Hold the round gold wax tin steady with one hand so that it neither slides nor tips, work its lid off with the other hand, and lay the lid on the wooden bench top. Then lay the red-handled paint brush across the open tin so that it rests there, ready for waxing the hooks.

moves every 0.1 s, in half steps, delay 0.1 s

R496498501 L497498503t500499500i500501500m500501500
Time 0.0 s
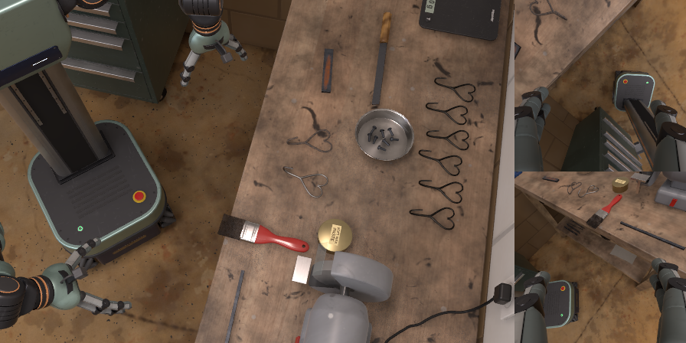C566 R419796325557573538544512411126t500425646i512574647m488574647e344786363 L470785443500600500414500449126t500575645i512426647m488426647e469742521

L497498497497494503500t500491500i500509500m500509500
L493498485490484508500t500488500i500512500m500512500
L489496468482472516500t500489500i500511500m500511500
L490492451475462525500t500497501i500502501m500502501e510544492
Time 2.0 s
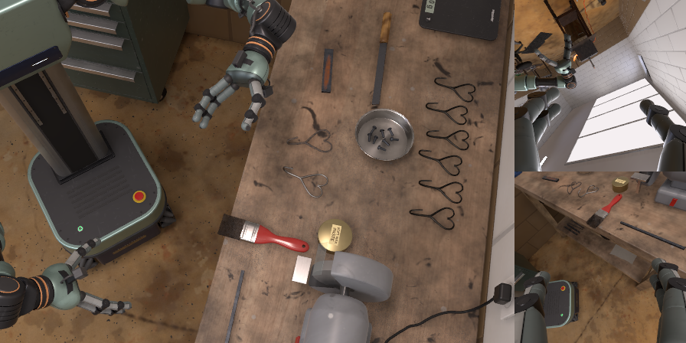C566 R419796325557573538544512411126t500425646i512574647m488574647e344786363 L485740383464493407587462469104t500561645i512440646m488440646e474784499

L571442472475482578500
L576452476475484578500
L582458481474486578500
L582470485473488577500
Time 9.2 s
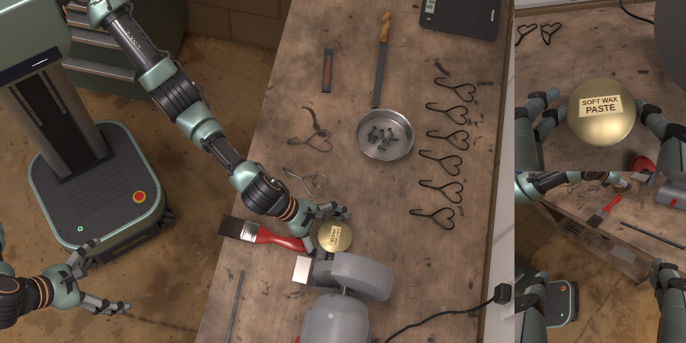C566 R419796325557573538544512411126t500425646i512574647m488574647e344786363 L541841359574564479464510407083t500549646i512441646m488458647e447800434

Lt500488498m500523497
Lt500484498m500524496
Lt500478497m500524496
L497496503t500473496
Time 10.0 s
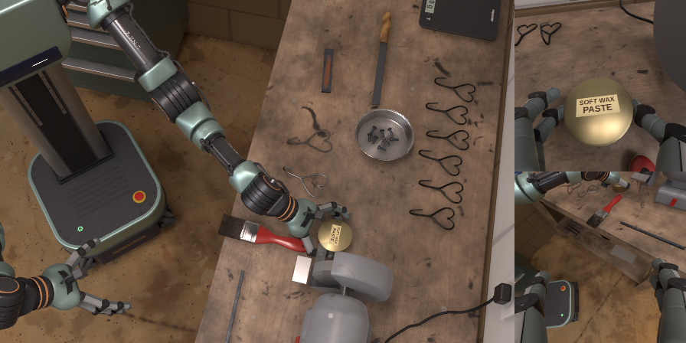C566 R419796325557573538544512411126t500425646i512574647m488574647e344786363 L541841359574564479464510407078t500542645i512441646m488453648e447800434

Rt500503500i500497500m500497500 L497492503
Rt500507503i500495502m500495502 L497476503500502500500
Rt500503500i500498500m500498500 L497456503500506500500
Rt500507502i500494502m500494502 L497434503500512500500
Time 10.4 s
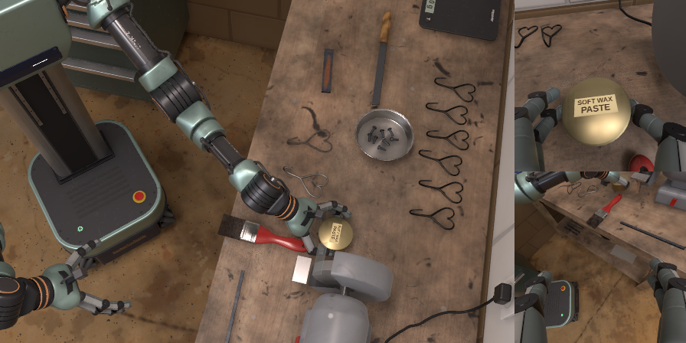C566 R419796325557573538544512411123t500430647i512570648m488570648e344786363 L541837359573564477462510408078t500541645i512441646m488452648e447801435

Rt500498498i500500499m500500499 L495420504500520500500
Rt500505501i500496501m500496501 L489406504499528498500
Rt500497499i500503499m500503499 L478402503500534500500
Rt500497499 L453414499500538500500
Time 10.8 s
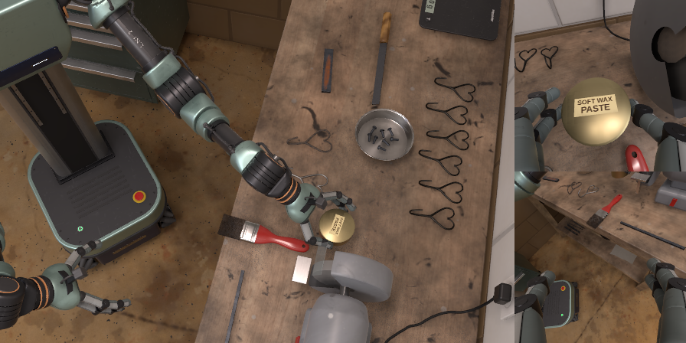C566 R419796325557573538544512411118t500432647i512568648m488568648e344786363 L538819359568564464446510417077t500541645i512441646m488452648e450803440

L430438494500538500500
Ri500501499m500501499 L415470491500538500500
L412488489500540500500
L410500490500540500500
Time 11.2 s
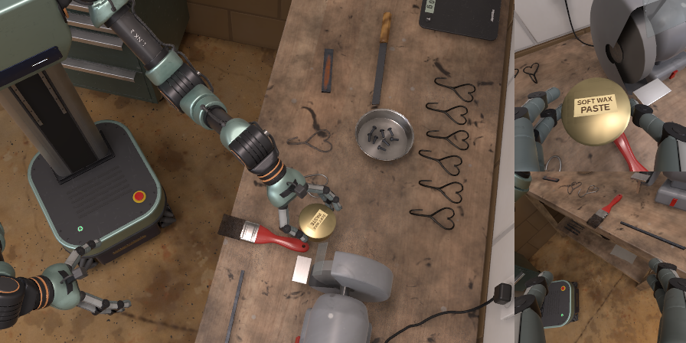C566 R419796325557573538544512411124t500429646i512570647m488570647e344786363 L522812357555564447425511435077t500541645i512441646m488451648e449810446

R496500501501500497500 L413502491500540500500
R488514502504504488500 L415502491500540500500
R478532499508508478500 L418502489500540500500
R474540498511510469500 L416502488501540502500
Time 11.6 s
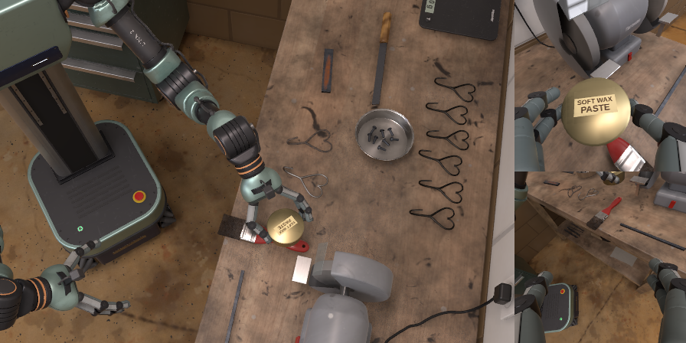C566 R418800325563568538542512410125t500429646i512570647m488570647e340793363 L505812355539564433410511458077t500541645i512441646m488451648e446816452

R476538498512512466500 L418502488501540502500
R477538501513512464500 L418502488500540500500
R479534501513512464500 L419500485500540500500
R481532500513510464500 L420502482501540502500
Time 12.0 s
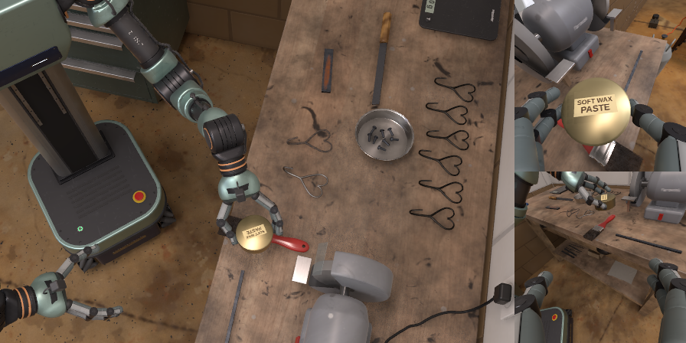C566 R414807325580547537538510408125t500429646i512570647m488570647e329807367 L488813352519564426402511485077t500541645i512441646m488451648e443818453

R481534500513512464500 L420502476501542502500
R482532502513512464500 L421502472500540500500
R482532502513512464500 L420500470500540500500
R482532502513512464500 L415502467500540500500
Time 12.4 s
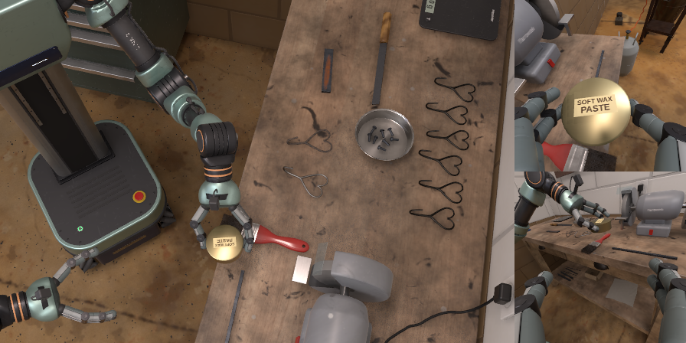C566 R410814324593518533532510406125t500429646i512570647m488570647e319818373 L469814345494564424402511517077t500541645i512441646m488451648e438819448

R481534500514512466500 L416502465500540500500
R484536501513512464500 L414500463500538500500
R484536501511510465500 L416500465500536500500
R486540503511510465500 L422500467500532500500
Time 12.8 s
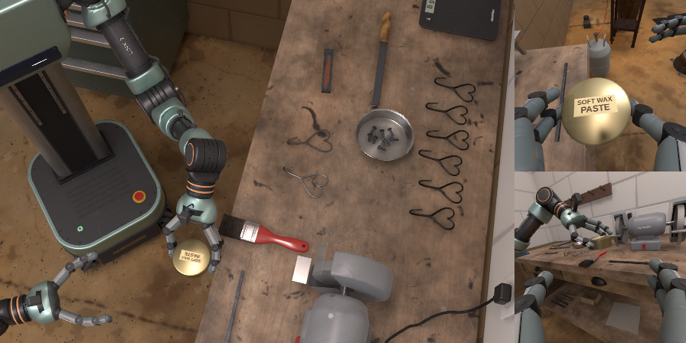C566 R407821324596492526527511404125t500429646i512570647m488570647e314824379 L451815337474564428410511542077t500541645i512441646m488451648e432817440

R491542503512512466500 L431500470500526500500
R504540507512510473500 L437500475500522500500
R518530511508508480500 L444500477500518500500
R528510509504504488500 L456500483501514502500
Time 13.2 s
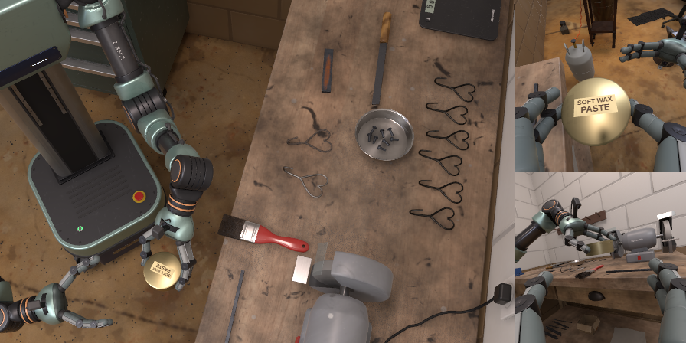C566 R409828325595473518522513403125t500429646i512570647m488570647e315825382 L438816332464565433417511555077t500541645i512441646m488451648e425815433

R530498509 L461500486501512502500
R526490508 L469498489
R519490506 L474498492
R510494505 L484498497
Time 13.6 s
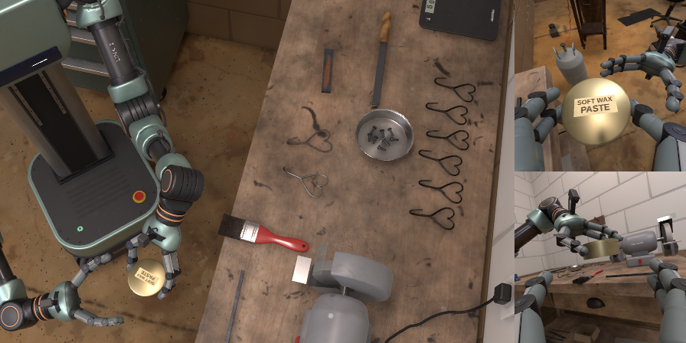C566 R413827326594472518522514403125t500429646i512570647m488570647e320824382 L433816329460565435420510559077t500541645i512441646m488451648e421814430

R503496503
L499496503
hold
hold
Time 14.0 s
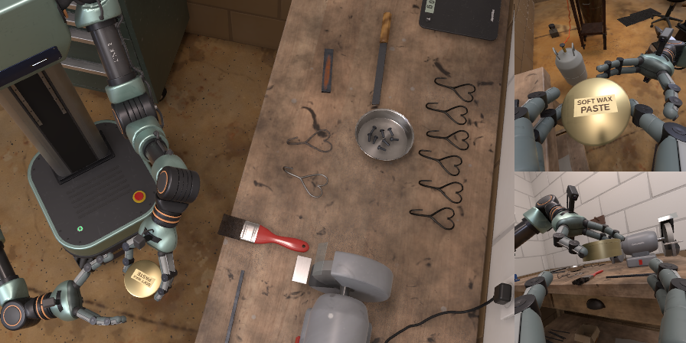C566 R414827326594472518522514403125t500429646i512570647m488570647e320824382 L432816329460564435420510559077t500541645i512441646m488451648e421814430

hold
R497496503 L501498502
R497496505
R497496505
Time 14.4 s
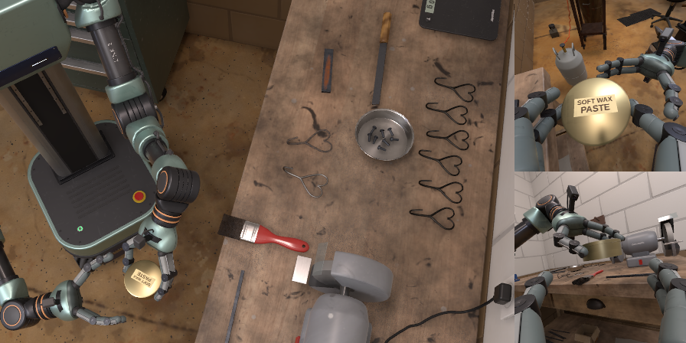C566 R414827326594472518522514403125t500429646i512570647m488570647e320824383 L432816329460564435420510559077t500541645i512441646m488451648e421814430

hold
hold
hold
R516492505t500509500i500492500m500492500
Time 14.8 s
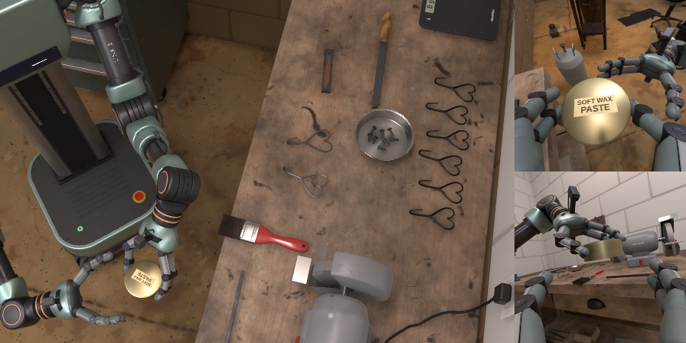C566 R414827326594472518522514403124t500429646i512570647m488570647e320824383 L432816329460564435420510559077t500541645i512441646m488451648e421814430

R536486507t500512500i500488500m500488500
R548482511t500511500i500489500m500489500
R546484512t500507500i500489500m500489500
R542486511t500505500i500489500m500489500
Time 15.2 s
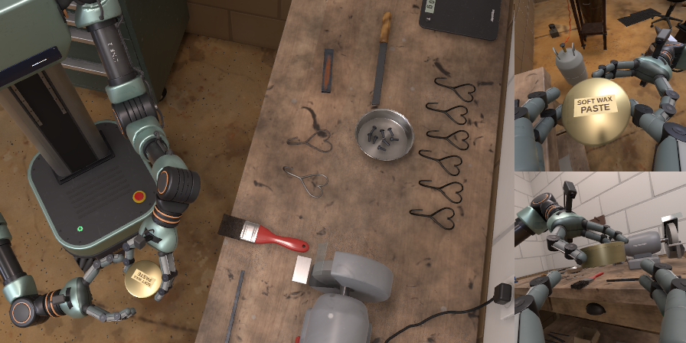C566 R424824328594472518523514404096t500442646i512555647m488555647e325822382 L433816329460564435420510559077t500541645i512441646m488451648e421814430

R539486508t500504500i500489500m500489500
R530488507t500506500i500489500m500489500
R526490508t500507500i500489500m500489500
R521492506t500508500i500501500m500488500
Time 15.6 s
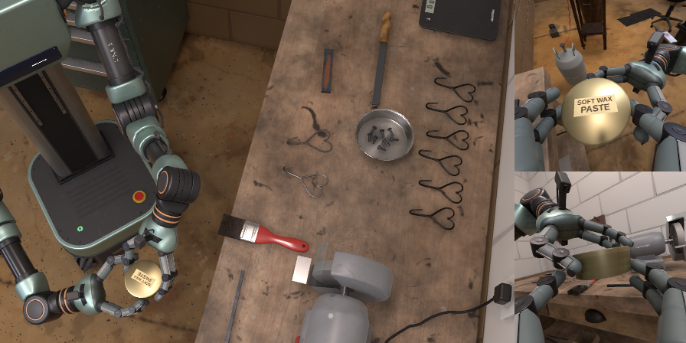C566 R430823328594472518522514403078t500449646i512546647m488541647e330819382 L433816329461565435420510559077t500541645i512441646m488451648e421814430

R517492507t500509499i500501500m500490500
R511494507t500509499m500495500 L498498501497502499500
Rt500509500i500500499m500497500
Rt500498500i500498500m500498500 L499498503500500500500
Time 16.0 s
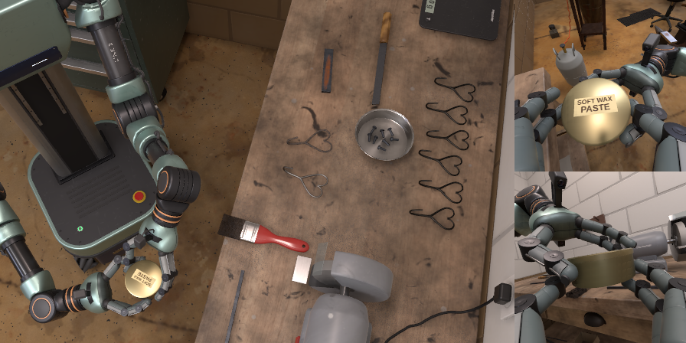C566 R432822329594472518522514403068t500457645i512550646m488535647e332818382 L433816329460564434420511559077t500541645i512441646m488451648e421814430

Rt500510499i500486500m500488498
Rt500524495i500474498m500478494
Rt500536490i500467495m500473491
Rt500534491m500482494
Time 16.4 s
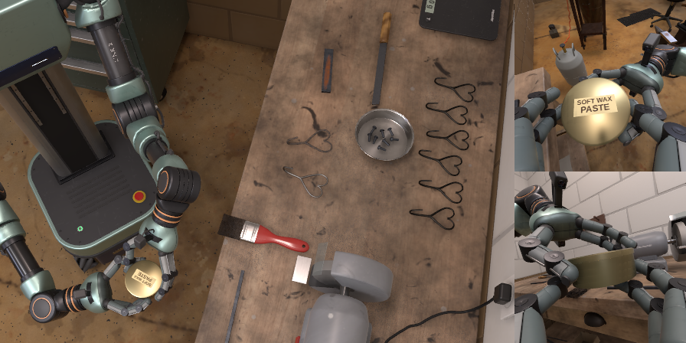C566 R432822329594472518523514404055t500460645i512549646m488515642e332818382 L432816329460564434420511559077t500540645i512441646m488451648e421814430

Rt500536489i500461493m500487496
Rt500533490m500495499
Rt500530491i500464495m500499501
Rt500527493i500466496m500503502
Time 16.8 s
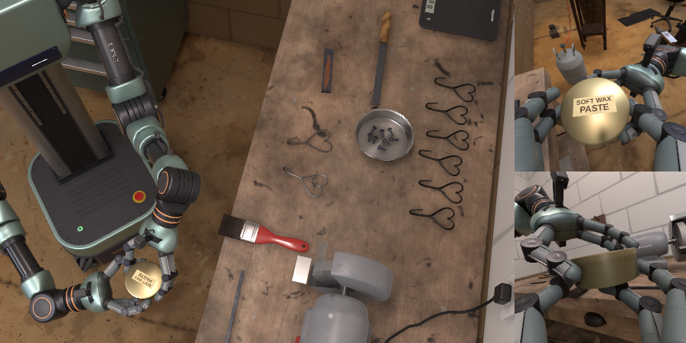C566 R432822329594472518523513404048t500462645i512551646m488504639e332818382 L432816329460564434420511559077t500540645i512441646m488450648e421814430

Rt500524494i500469497m500505503
Rt500522495i500470497m500505502
Rt500521496i500471498m500504502
Rt500520496i500470497m500503501
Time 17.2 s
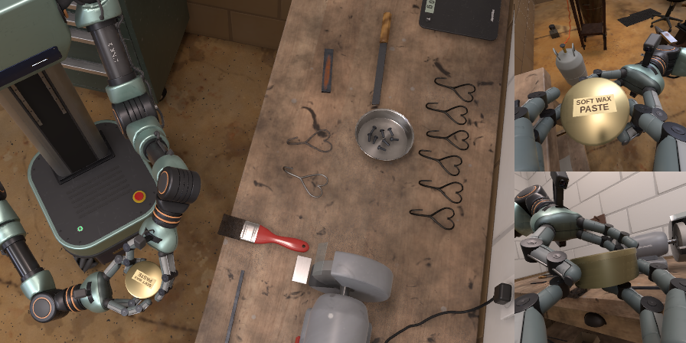C566 R432822329594472518523513404051t500462645i512551646m488509642e332818382 L432816329460564434420511559077t500540645i512441646m488450648e421814430

Ri500469497
Lt500505500m500526498
Rt500522495i500468497m500499500 Lt500502500m500509500
Rt500523494i500467496 Lt500499500i500499500m500499500
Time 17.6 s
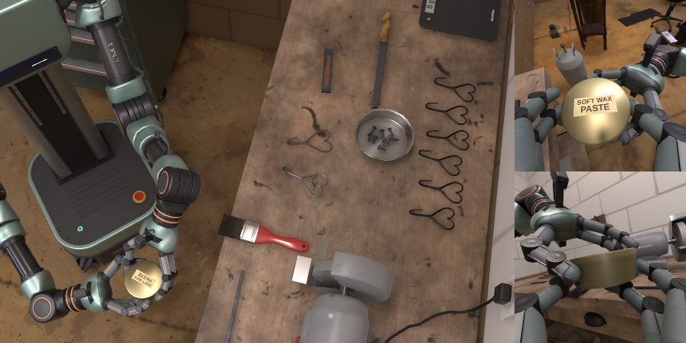C566 R432822329594472518523513404052t500461645i512550646m488511642e332818382 L433816329461564434420511559080t500544645i512441646m488452648e421814430

Rt500525494m500498499 Lt500498500i500497500m500496500
L497498503t500501500i500496500m500495500
Lt500503500i500495500m500496500
Lt500515500i500494500m500490499
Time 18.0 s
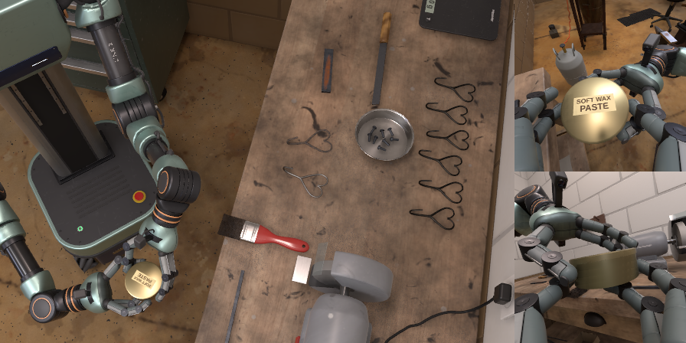C566 R432822329594472518522514403051t500462645i512551646m488509641e332818382 L432816329460564435420511559085t500544645i512437647m488446648e421814430

Rt500523495 Lt500514500i500498500m500492499
Lt500511500i500502500m500496499
Li500505500m500502499
Rm500501500 Li500506500m500504500
